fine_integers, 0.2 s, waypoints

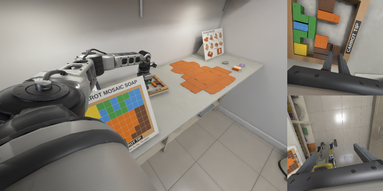R 365 -255 393, 0 0 -100, 0 -100 0, 110. L 480 489 61, 2 -2 -100, -27 -96 1, 18. Base. Head 49 42. Camera 95 63 498, 49 56 -67, 75 -66 0
36497,-25510,39289,-31415,8,-4,11000,47969,48919,6131,30979,-4329,283,1795,0,0,0,8501,7344

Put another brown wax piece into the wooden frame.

36494,-25516,39289,-31415,7,-4,11000,47973,48922,5720,30980,-4328,283,0,-28,-7,2,8486,7344
